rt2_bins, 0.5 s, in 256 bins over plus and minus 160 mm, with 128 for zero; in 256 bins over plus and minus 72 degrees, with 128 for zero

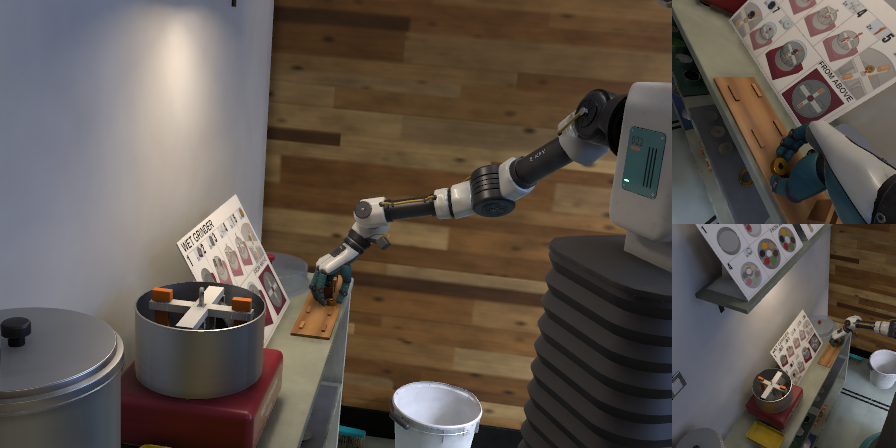R 391 -630 23, 0 0 -100, 100 9 0, 29, tips 15 25 124, 24 69 125, 6 69 125, -10 40 66, -21 39 60. Base. Camera 940 987 692, -31 -91 -27, -95 30 8

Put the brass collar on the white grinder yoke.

0 128 128 128 128 128 128 209 127 129 128 128 122 128 128 124 128 128 128 128 128 128 128 128 128 128
